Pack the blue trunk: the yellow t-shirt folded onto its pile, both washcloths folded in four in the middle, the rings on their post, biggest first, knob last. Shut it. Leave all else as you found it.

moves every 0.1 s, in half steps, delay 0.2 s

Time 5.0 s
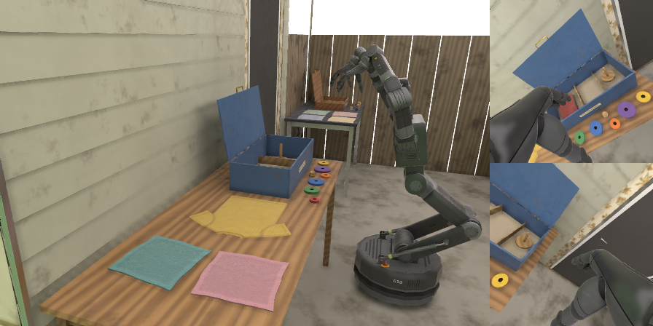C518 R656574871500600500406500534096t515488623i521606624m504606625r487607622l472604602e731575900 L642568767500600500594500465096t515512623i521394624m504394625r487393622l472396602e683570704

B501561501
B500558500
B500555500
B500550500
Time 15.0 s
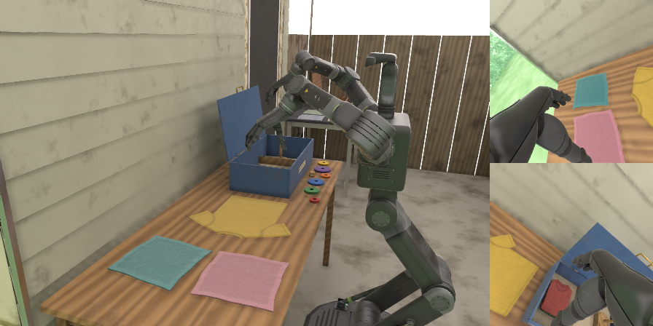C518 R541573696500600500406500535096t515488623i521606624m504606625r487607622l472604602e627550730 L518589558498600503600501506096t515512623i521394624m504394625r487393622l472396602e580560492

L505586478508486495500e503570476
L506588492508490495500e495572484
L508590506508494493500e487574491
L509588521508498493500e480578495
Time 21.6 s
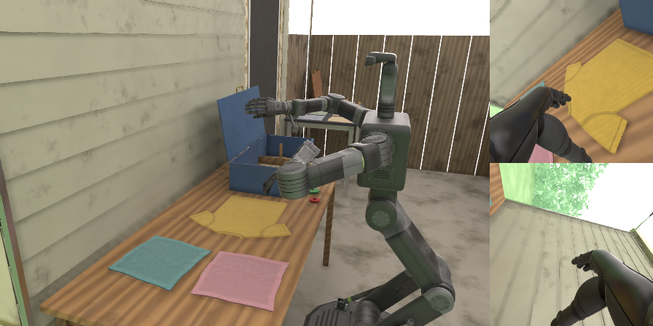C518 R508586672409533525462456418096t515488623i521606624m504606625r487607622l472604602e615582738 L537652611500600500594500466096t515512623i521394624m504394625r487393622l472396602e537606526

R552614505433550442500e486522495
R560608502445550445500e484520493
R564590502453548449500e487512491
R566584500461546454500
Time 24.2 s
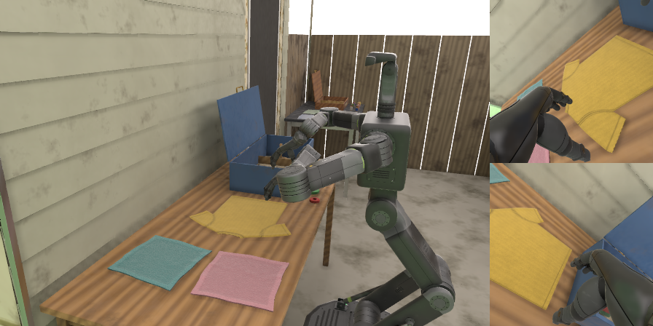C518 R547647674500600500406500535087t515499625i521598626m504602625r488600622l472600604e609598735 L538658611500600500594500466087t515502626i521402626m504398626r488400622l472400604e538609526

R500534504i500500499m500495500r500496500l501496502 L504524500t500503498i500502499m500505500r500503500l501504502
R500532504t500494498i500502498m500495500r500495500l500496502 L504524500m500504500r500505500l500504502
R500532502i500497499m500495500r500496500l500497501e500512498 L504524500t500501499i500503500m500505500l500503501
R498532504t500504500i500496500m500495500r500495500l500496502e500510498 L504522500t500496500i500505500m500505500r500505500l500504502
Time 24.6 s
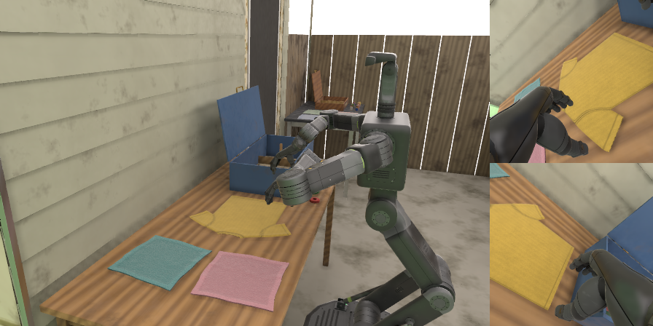C518 R546653675500600500406500535076t515504625i521594626m504596625r488595622l472596607e610602735 L538662611500600500594500466078t515497626i521406626m504403626r488405622l472404607e538612526

R500532504i500495500m500495500e500508498 L504522500t500495500i500505500m500505500
R500532504t500510501i500495501m500498500r500495500l500496501e504514500 L504524502t500495500i500504500m500505500r500505500l500504501
R500532504t500502500i500498500m500498500r500498500e502518496 L506526502t500496500i500504500m500505500
R500534504t500504500i500495500m500495500r500495500l500496500e504520498 L504524502t500493500i500504500m500502500r500505500l500504500
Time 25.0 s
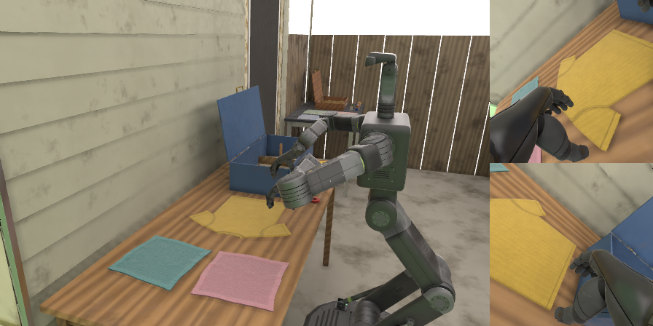C518 R546659676500600500406500535071t515504624i521591625m504590625r488590622l472591608e610604735 L539666611500600500594500466073t515497625i521410625m504409626r488410621l472409608e539614527

R500532504l500497500e502514498 L504522500t501480499i500511500m500505499l500503500
R500534504t500504500i500496500m500495500r500495500l500496500 L504524500t500497500i500503500m500504500r500504500l500504500
R500532504i500495500m500495500r500496500l500497500 L506524500t500499500i500503500m500505500r500504500l500503500
R498532504t500507500m500498500r500495500l500496500 L504524500t499499500i500502500m500501500r500505500l500505500e502504504
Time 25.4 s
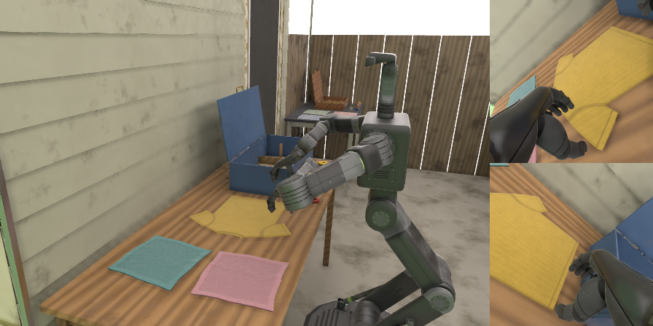C518 R546665677500600500406500535061t515509624i521585625m504585625r488585622l472586609e611607735 L540671611500600500594500466059t515488624i521416626m504413625r488415622l472414609e539617527

R498532504t500501500i500499500m500498500r500498500 L504524500t500487498i500508499m500502499l500503500
R498532504t500504500i500495500m500495500r500495500l500495500 L504524500t500497500i500504500m500505500r500504500l500504500
R500534502t500503500i500495500 L504524500t500500501i500503500r500504500l500503500
R500534502m500495500r500495500l500495500 L504522500t500502501i500503501r500505500l500505500
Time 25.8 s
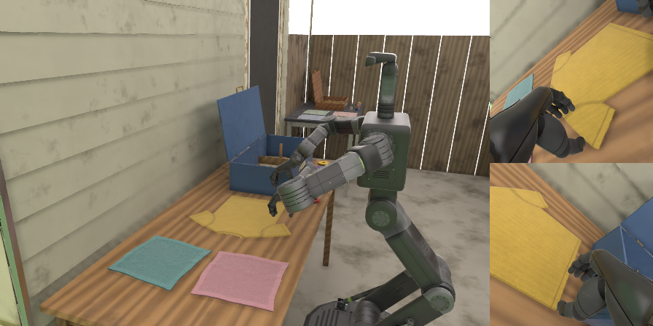C518 R545671678500600500406500535052t515515625i521581625m504582625r488580622l472582609e612610735 L540675612500600500594500466048t515482624i521422625m504417625r488420622l472419609e540618528

R500534504t500504500i500495500m500495500r500496500 L504522500t500499500i500503500m500505500r500504500
R500532504t500504500i500495500m500495500r500495500l500496500 L504524500500502500500t500496500i500504500m500505500r500505500l500504500
R500528504t500504500i500495500m500496500 L504522502m500505500r500503500
R500524502t500504500i500496500m500497500r500497500l500497500 L504520502t500496500i500503500m499500500r500503500l500503500
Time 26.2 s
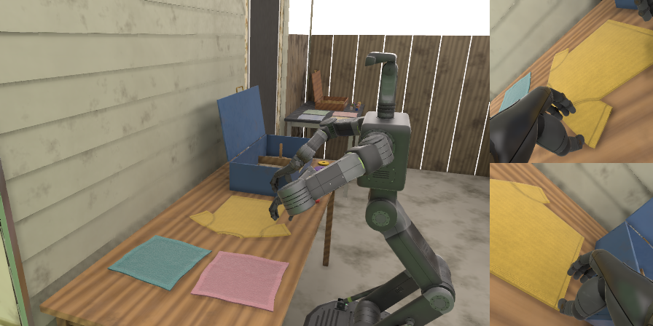C518 R545678678500600500406500535044t515517625i521576626m504576625r488575622l472577609e612613734 L541679612500600500594500466041t515481625i521426626m504423625r488425622l472424609e540621528

R500520502t500507498i500496499 L502514500t501487497i500508498m500503499
R500516502t500502500i500499500 L502510500t500498500i500501500m500501500
Rt500506499i500497499m500498499 L502506500t500502500m500503500
Rt500511498i500494499m500496499 L502504500t499506501
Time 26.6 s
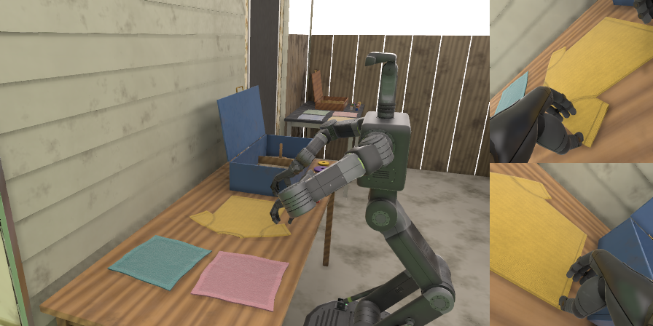C518 R545683679500600500406500535033t515523624i521570625m504571625r488571622l472573609e613616734 L542683612500600500594500465031t515475624i521431625m504427625r488429622l472427609e541623528

Rt500499500i500501500m500499500
Rm500501501
hold
R500502500 L500502500
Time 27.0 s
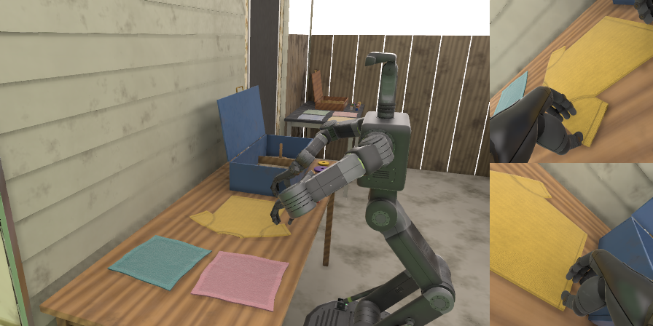C518 R545683679500600500406500535021t516531623i521566624m504568625r488571622l472573609e613616734 L542684612500600500594500465032t515476624i521430625m504429625r488429622l472427609e541623528

R500506500 L500506500
R500510500 L500510500
R502514500e494502496 L502514500
R500518500e496502498 L502518500
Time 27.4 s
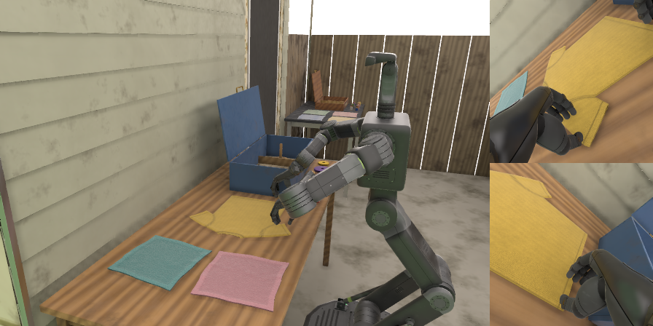C518 R545684679500600500406500535031t515524624i521570625m504570626r488571622l472573609e613617734 L542684612500600500594500465032t515477624i521430625m504430625r488429622l472427609e541623528

R500522500 L500522500
R500522498 L500522500
R502520498 L500520500
R500516500 L500516500
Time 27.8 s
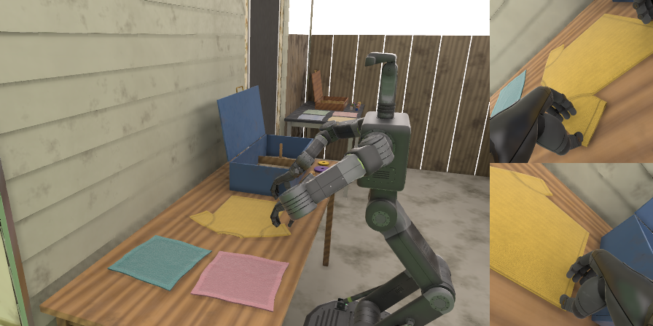C518 R545687679500600500406500535031t515524624i521570625m504570626r488571622l472573609e612617733 L542687612500600500594500465032t515477624i521430625m504430625r488429622l472427609e542625528

R500512500 L500514500
R500510500
L502506498
hold
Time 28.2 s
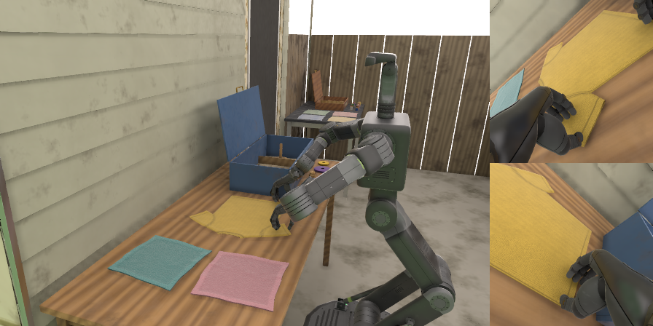C518 R545690679500600500406500535031t515524624i521570625m504570626r488571622l472573609e613619733 L542690612500600500594500465032t515477624i521430625m504430625r488429622l472427609e542626528

hold
L500500500
hold
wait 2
L500500500
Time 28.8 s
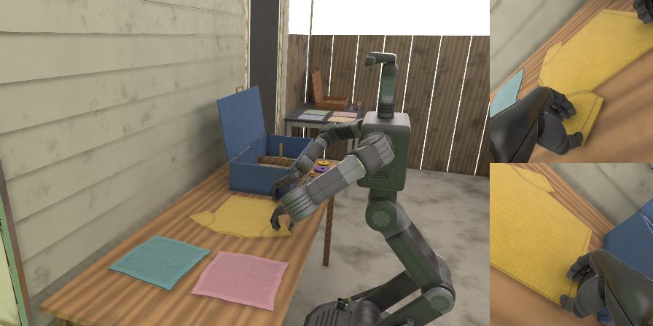C518 R545691679500600500406500535031t515524624i521570625m504570626r488571622l472573609e613619733 L542691612500600500594500465032t515477624i521430625m504430625r488429622l472427609e543627528

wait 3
R500504500 L500504500
R500506500 L500506500
R502508500 L500508500
R502506500 L500508500e498498506
hold
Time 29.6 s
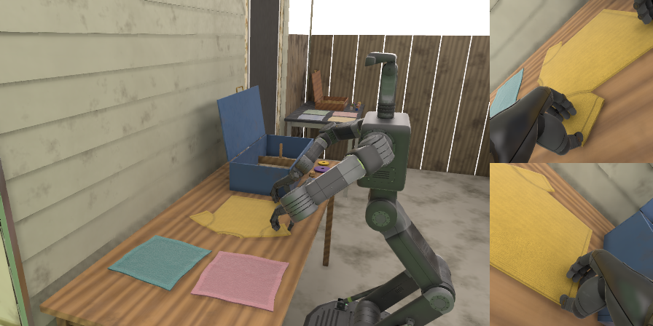C518 R545691679500600500406500535031t515524624i521570625m504570626r488571622l472573609e613620732 L542691612500600500594500465032t515477624i521430625m504430625r488429622l472427609e543627528

R500502500
hold
R500502498
hold
hold
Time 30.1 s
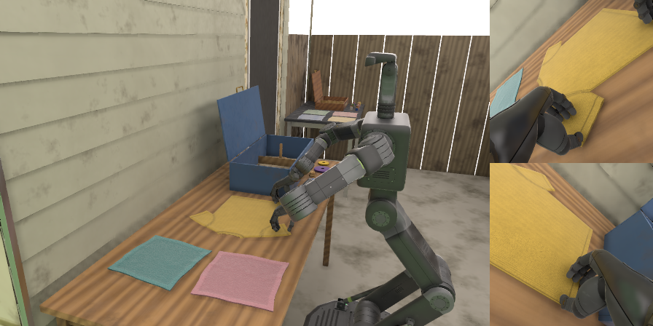C518 R545692679500600500406500535031t515524624i521570625m504570626r488571622l472573609e613620732 L541692612500600500594500465032t515477624i521430625m504430625r488429622l472427609e542626529

R500504500 L502504500
R500506500 L502506500
R502506500
R502504500 L500504500
hold
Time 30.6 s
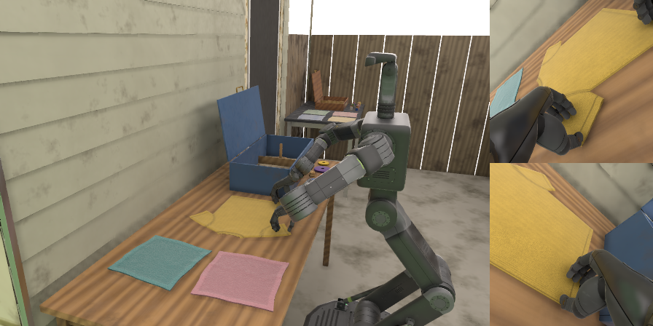C518 R545692679500600500406500535031t515524624i521570625m504570626r488571622l472573609e612620732 L542692612500600500594500465032t515477624i521430625m504430625r488429622l472427609e542627529

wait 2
R500504500 L500504500
R500506500 L500506500
hold
L502504500
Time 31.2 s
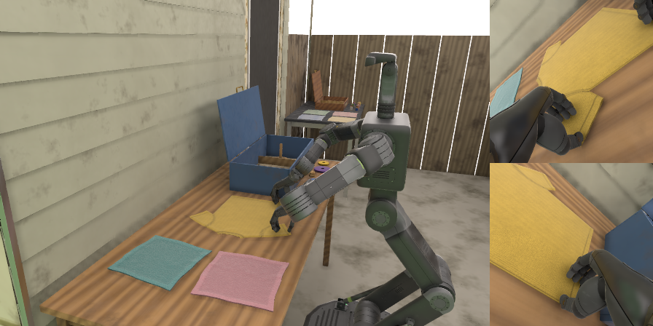C518 R545693679500600500406500535031t515524624i521570625m504570626r488571622l472573609e613621732 L542693612500600500594500465032t515477624i521430625m504430625r488429622l472427609e542627529

hold
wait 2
R500504500 L500504500
R500508500 L500506500
L500506500
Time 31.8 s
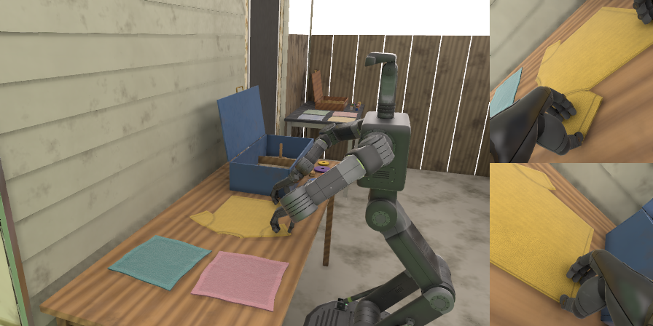C518 R545693679500600500406500535031t515524624i521570625m504570626r488571622l472573609e613621732 L542693612500600500594500465032t515477624i521430625m504430625r488429622l472427609e543627529

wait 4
R502502500
L500504498
R502504500
Rm499500499
hold
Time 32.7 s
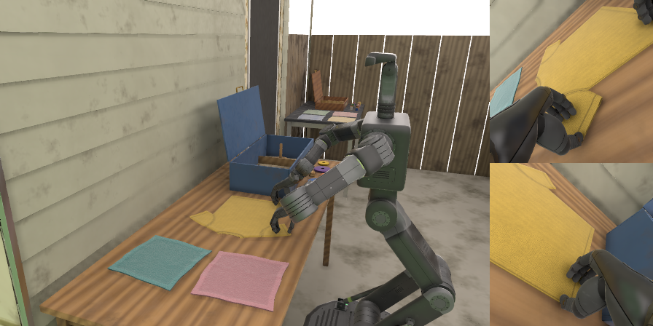C518 R545694679500600500406500535032t515524624i521570625m504570626r488571622l472573609e613621732 L542694612500600500594500465032t515477624i521430625m504430625r488429622l472427609e543628529

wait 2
R500504500 L502506500
R500506500t500502500i500499500r500495500l500495500 L500510500i501499500
R500508500t500507499i500497499m501499500 Lm500500501
Rt500508498i500496499
Rt500507499
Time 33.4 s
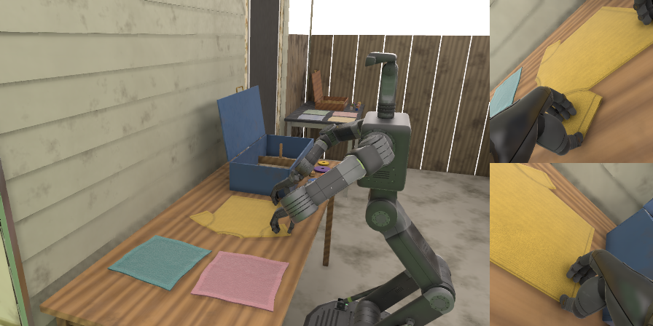C518 R545694679500600500406500535031t515525624i521570625m503570624r488569622l472571609e613622732 L542694612500600500594500465032t515477624i521430625m504430625r488429622l472427609e543628529

Rt500502500i500498500r500499500l500499500 Lt501500501i500499500
Rt500498501i500500501
Rm500500501r500498500l500498500 Li500498500
Rt500497501 Lt501500500m500499500
R502506500m500499501
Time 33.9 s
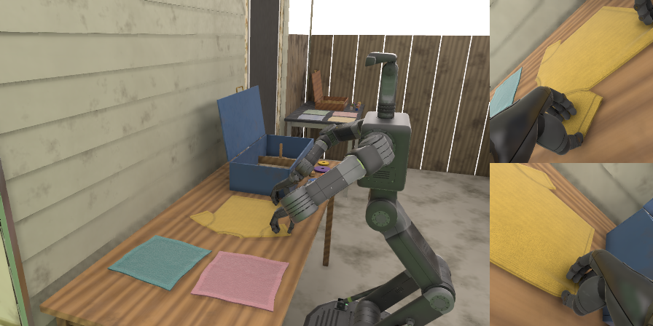C518 R545694679499600500406500535023t515531623i521567625m504569624r488566622l472568609e613622732 L541694612500600500594500465032t515477625i521430625m504430625r488429622l472427609e543628529

Rr500499500l500499500 Li499499500m501498500
Rl500499500
Rt500499500r500499500l500498500 Lt501500500
Rl500499500 Lt501498499m500499500r500503500l500503500
Rt500498500r500502500l500502500 Lt501492499i500503500m499502500r500505500l500505500
Rt500497500i500501500r500505500l500506500 Lt501484496i500506499m499504499
Rr500506500 Lt502477494i500511498m500506499
Rm500501500 L502508498m500505499r500502500l500502500
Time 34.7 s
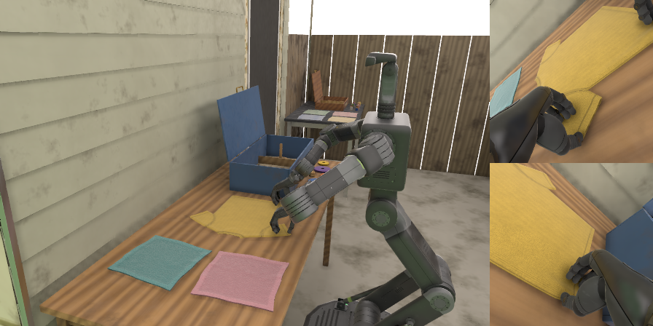C518 R545694679499600500406500535025t515528624i521567625m504568625r488563622l472565609e613622732 L542694612500600500594500465031t515475624i521429625m504430625r488432622l472430609e543628529

Rt500498501 Lt501494498i500505499r500502500l500502500
Ri500502501 Lt499504502i500501500r500503500l500503500
Rt500501501i500500501m500499501r500498500l500499500 Lt499507503i500499501m500500501r500503500l500503500
Rt500507499i500498500m500499500r500494500l500495500 Lt499508503i500498501r500501500l500501500
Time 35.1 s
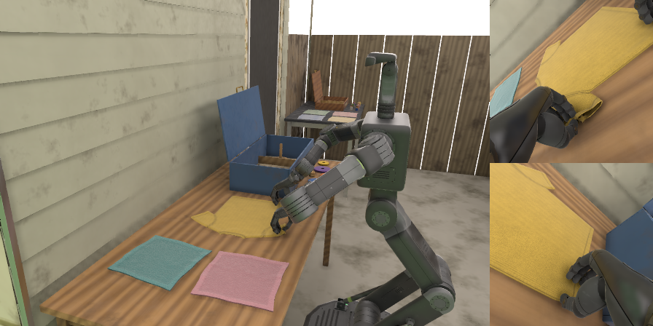C518 R545694679500600500406500535028t515525624i521568625m504568625r488569622l472570609e613622732 L541695612500600500594500465003t517455619i521438623m504436624r488435622l472433609e543628529

Rt501516496i500493498m500496499 Lt499510503i500497501m500498501r500498500l500498500
Rt501518495i500491498m500495499r500495500l501495500 Lt499512503i500496501m500497501r500495500l501496500
Rt501512496 Lt499509502i501497501m500499501r500498500l501498500
Rt501506498m500497500r500497500l500497500 Lt500508502i501497502m500499502
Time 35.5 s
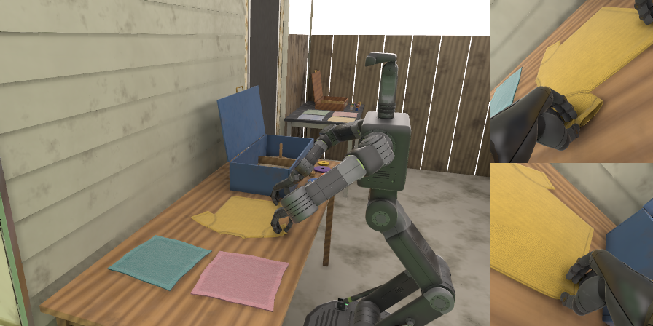C518 R545694679500600500406500535020t515531624i521566625m504567625r488565622l472567609e613622732 L541694612500600500594500465012t515463622i521438624m504436624r488437622l472435609e543628529

Rt500503499i500496499m500497500r500497500l500497500 Lt500503501i500499501m500501501r500502500l500502500
Lt501498500m500499500r500504500l500504500
Rt500502500r500498500l500498500 Lt501487497i500504499m500502499r500505500l500505500
Rt500500501i500498500 Lt502480494i500508498m500504499
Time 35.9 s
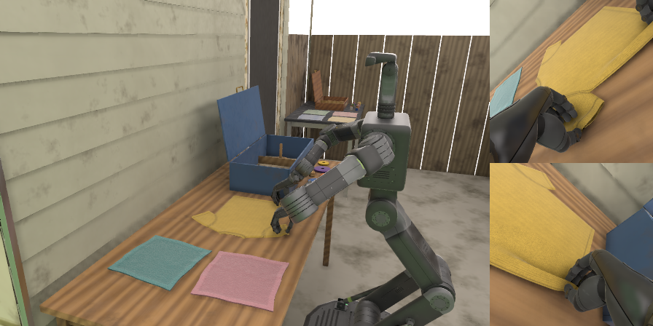C518 R545694679500600500406500535003t516543620i521560624m504562624r488561622l472563609e613622732 L541694612500600500594500465019t515470624i521436625m504436625r488435622l473433609e543628529

Rt500501500m500499500r500498500l500498500 Lt502480493i500510497m500505499
Rt500503499i500496499m500498500 Lt502483493i499510497m500506499r500502500l500501500
Rt500507498i500494499m500497500l500498500 Lt502486494i499509497m500505499l500502500
Rt501511496i500492498m500496499r500499500 Li499510497r500502500
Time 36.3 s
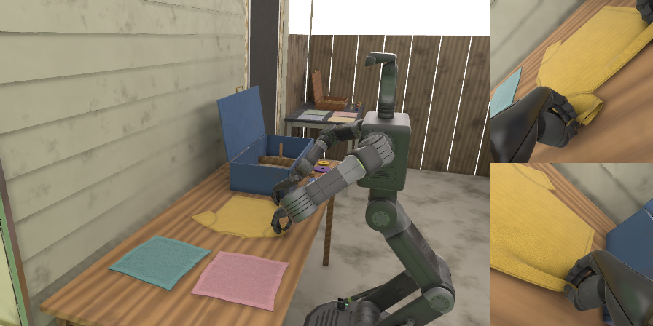C518 R545694679500600500406500535003t516542621i521559624m504561624r488559622l472561609e613622732 L541694612500600500594500465000t516455620i521441624m504439624r488440622l473438609e543628529

Rt502515493i499490496m500495498 Lt502483492i500513496m500505499r500502500l500502500
R502504498t502519491i499487495m500494498r500498500l500498500 Lt503482491m500505498r500502500l500502500
Rt503523489i499485494m500493498 Lt503479489i499516494m500506498r500502500l500502500
Rt504526485i499482492m500492497 Lt503478489m501506498r500502500l500502500
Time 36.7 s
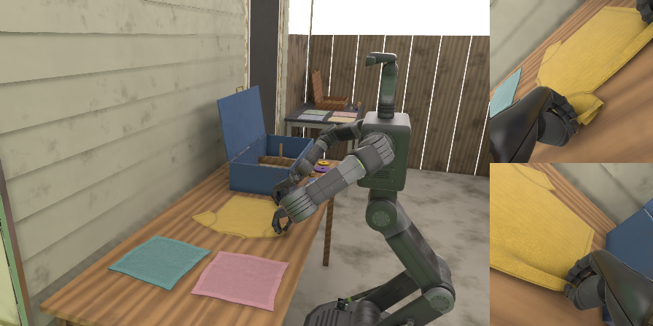C518 R545694679500600500406500535000t516544621i521559624m504558624r488557622l472559609e613622732 L541694612500600500594501465000t516454621i521440624m504442624r488442622l473440609e543628529

Rt504528484i499480492m500492497r500498500l500499500 L502506500t503475486i499518493m501506498l500502500
Rt504529483i499479491m501491496l500499500 Lt504473484i500521492m501507497r500502500
Ri501478491 Lt504472483i500522491m500508496l500502500
R500504502t506529483m501491496r500498500l500498500 Lt504472483m500508496
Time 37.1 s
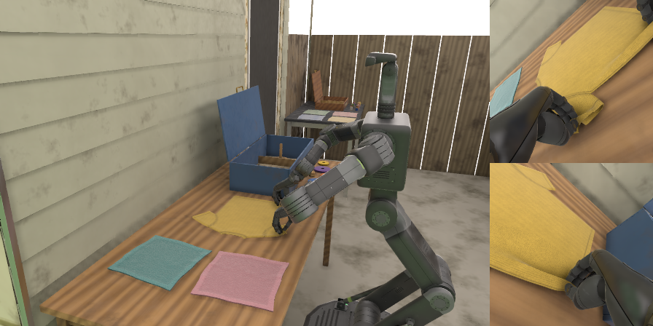C518 R545694679500600500406500535000t515545621i518559625m503557624r488555622l472557609e613622732 L542694612500600500594500465000t516454621i521440625m504444624r488444622l472442609e543628529

Lm500508496r500502500
Li491516493m501509496l500501500
Rt506530482i504477491 Lt503476485l500501500
hold
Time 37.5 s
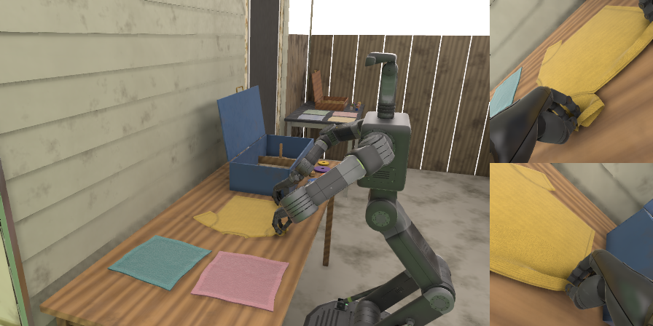C518 R545694679500600500406500535000t514545621i516559625m504556624r488553622l472555609e613622732 L541694612500600500594500465000t517449619i530446624m504444624r488446622l472444609e543628529

Rm501491496 Lt504476485i493518492l500501500
Rm501490496 Lm501510496r500501500
Rt506531482i504477490l500499500 L500506498
Rr500499500
Lt504475485
Ri501476489m500490495 Ll500501500
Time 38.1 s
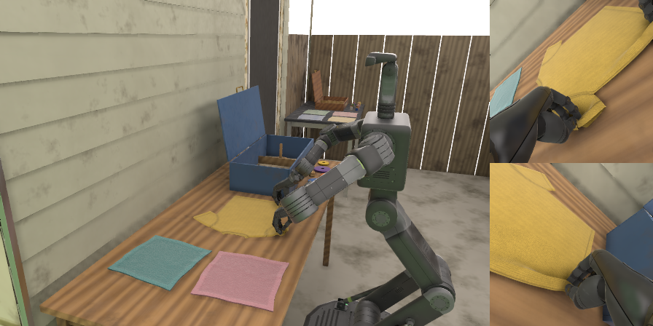C518 R545694679500600500406500535000t514544621i516559625m504556624r488553622l472555609e613622732 L542694612500600500594500465000t516448619i527444625m504444624r488447622l472445609e543628529

Rt504531481 Lm500511495
hold
Rl501499500 Li492519491
Lt504476484
Lr500501500
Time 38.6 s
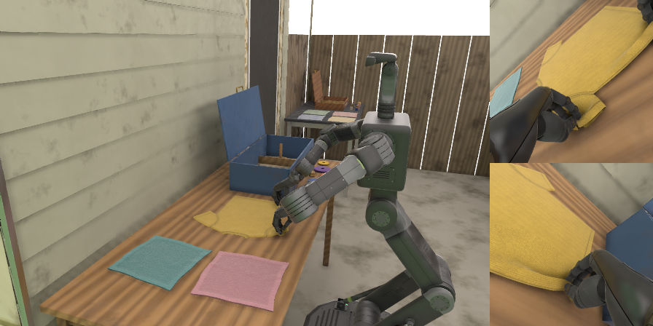C518 R545694679500600500406500535000t516545622i519559625m504556624r488552622l472554609e613622732 L542694612500600500594500465000t516448619i527444625m503444625r488448622l472446609e543628529

Li490517492
hold
L502504498
R502502500 L500498500
R500496500500500498500 L500490500498500498500
R500490502498500496500 L498480502
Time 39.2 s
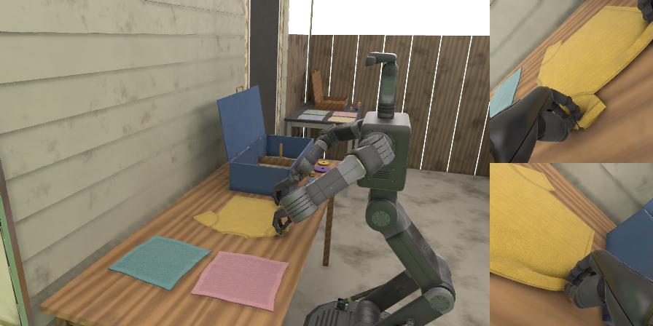C518 R545694679500600500406500535000t516545622i519559625m504556624r488552622l473553609e613622732 L542694612500600500594500465000t517446619i530445624m503445624r488449622l472446609e543628529

R498484502498500494500r500499500 L496472502498500496500t504480487
R498480502498500494500e490478503 L492466502498500496500
R496480500498500494500 L488464503498500496500t504483488i491515493
R494480502496500492500 L486462505498500496500m502510496l500501500e486470503
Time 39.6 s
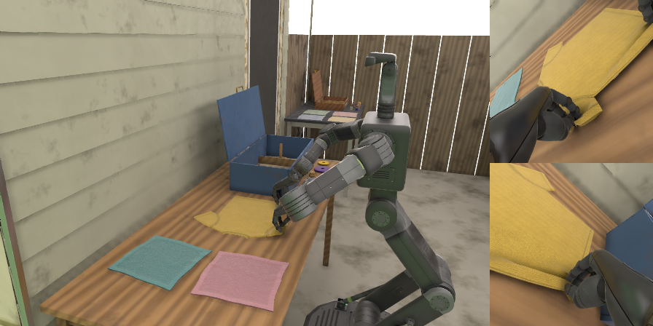C518 R545692679502600499406503535000t516545622i519559625m504556624r488552622l473553609e613620732 L541691612501600499594499465000t516441616i529447624m502445624r488449622l472446609e542626529

R494482502496500492500 L484464507498500494500t503488491
R492484504496500492500 L481464509498500494500
R490486503498500492500 L477466509498500494500r500501500
R488488505498500492500 L475468511498500494500
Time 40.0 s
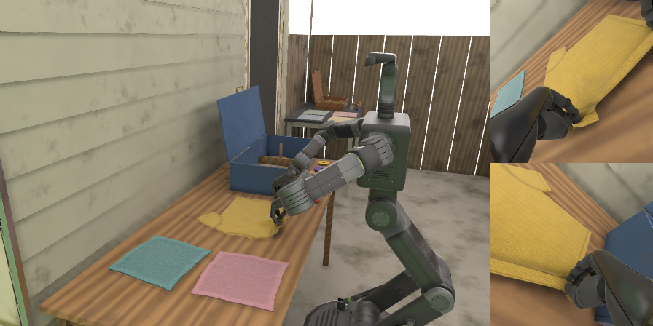C518 R544688679507600497407508535000t516545622i519559625m504556624r488551622l473553609e611616733 L539683613505600498594495465000t517437614i525452622m503447624r488449622l472447609e540621529

R490488505496500492500 L473470510498500494500
R490490505496500492500 L473474512496500494500
R490490503496500492500 L471478512496500494500
R490494503497500490500 L469482512496500494500
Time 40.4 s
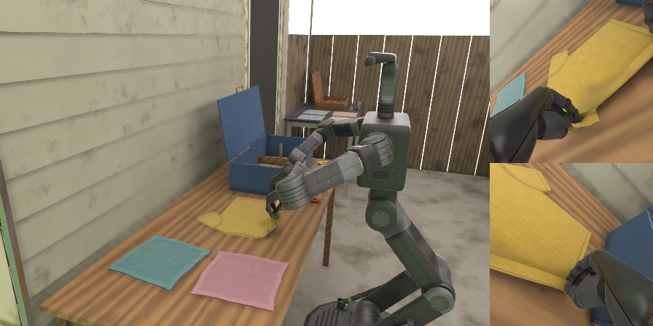C518 R542686680513599495407514534000t516545622i519559625m504556624r488551622l473553609e609614732 L534677615509600497593491465000t517437614i525452622m503447624r488450622l472447609e538617530

R488492503497500490500 L465484512498500494500
R488492503497500490500 L463486514498500492500
R488494503496500492500 L463488514498500492500
R490498505496500492500 L467490514496500494500i495510495
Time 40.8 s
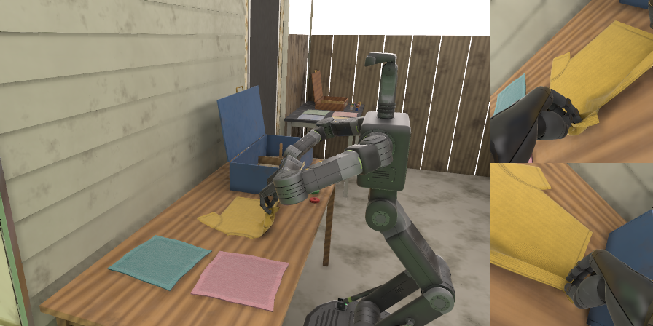C518 R540684681519598493408520534000t516545622i519559625m504556624r488551622l473553609e607612732 L528673617513599495593486465000t517437614i525453622m503447624r488450622l472447609e536614532

R492498504498500494500 L471494512498500496500e491486515
R494498504498500496500 L477496509498500496500
R496498502 L484498505i495508496
R498500500500500498500
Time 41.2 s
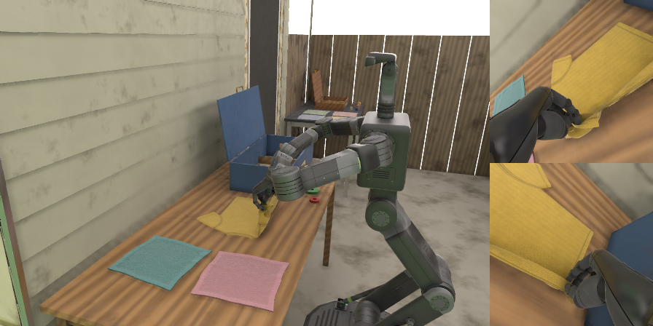C518 R538683682525596491410526534000t516545622i519559625m504556624r488551622l473553609e605611731 L522670620518598493592481466000t517437614i525454621m503447624r488450622l472447609e534611536

hold
R502502500500500500500 Li495509495
R502500500 L502502498
Li497511495
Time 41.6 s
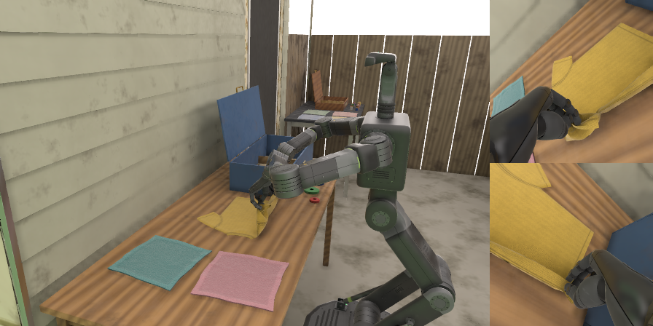C518 R537682682526596491410528533000t516545622i519559625m504556624r488551622l473553609e604611730 L519670621519598493592479466000t517437614i524453622m503447624r488450622l472447609e534610537

Lt505488492i499512494
hold
hold
hold
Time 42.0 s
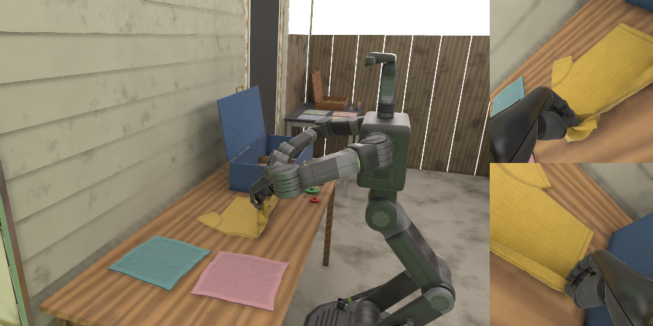C518 R537682682526596490410528533000t516545622i519559625m504556624r488551622l473553609e605611731 L519670621519598493592479466000t513437614i520453622m501447624r488450621l472447609e534611536

hold
R500500500500500498500 L496500500500500498500
R496500502 L490502503498500498500
R492500504498500496500 L480502507498500496500
R488502503496500494500 L473504510498500496500
R486502505497500490500 L467504512498500494500
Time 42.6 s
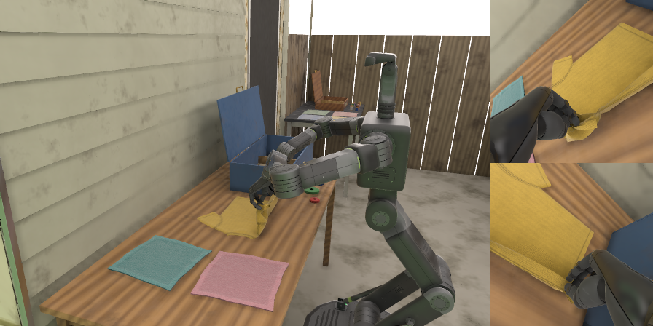C518 R537682682527596490410528533000t516545622i519559625m504556624r488551622l473553609e604611730 L519670621520598493591478466000t514436614i521453622m502446624r488450621l472447609e534610537

R484502505497500490500 L463506514498500494500
R484502507497500490500 L461508514496500492500
R486502507497500490500 L463510514496500494500
R486502505497500490500 L465510514498500494500
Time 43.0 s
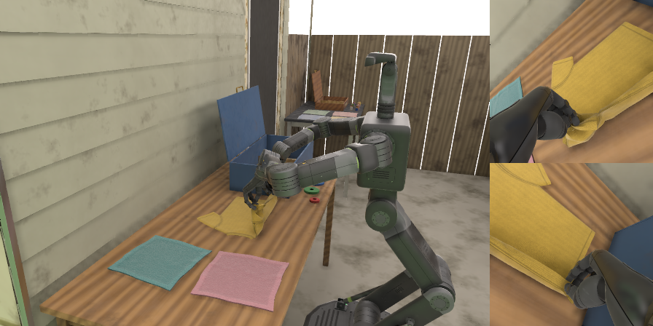C518 R534682683532594488412534533000t516545622i519559625m504556624r488551622l473553609e602611728 L512671623524597491591474466000t514436614i521453622m502446624r488450621l472447609e533611540

R486502505497500490500 L465512514498500494500
R484504505497500490500 L465516512498500494500
R484506505496500492500 L465520512498500496500
R486510505496500492500 L467524512498500496500
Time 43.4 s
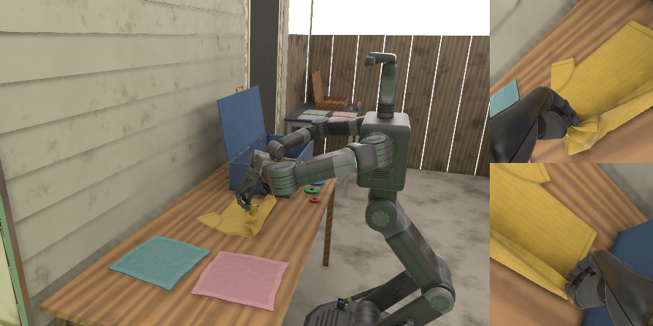C518 R531682684539591486415541532000t516545622i519559625m504556624r488551622l473553609e599611726 L505673626529595489589469467000t514436614i521453622m502446624r488450621l472447609e532611546

R488512505496500492500 L467526512498500496500
R488512505497500490500 L471528512498500494500
R488514505497500490500e479500479 L473530508498500494500e498504534
R488514503497500490500 L477532509498500496500
